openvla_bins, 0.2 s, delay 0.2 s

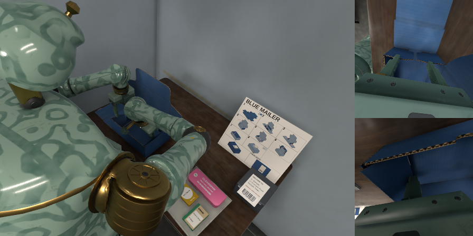R -121 81 984, 19 57 80, -73 -46 50, 0. L -259 -36 1033, -8 71 70, 71 -45 54, 71. Base. Camera 1532, 8 -70 -71

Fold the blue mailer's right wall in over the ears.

135 132 126 139 142 118 0 128 128 128 128 128 128 170 128 128 128
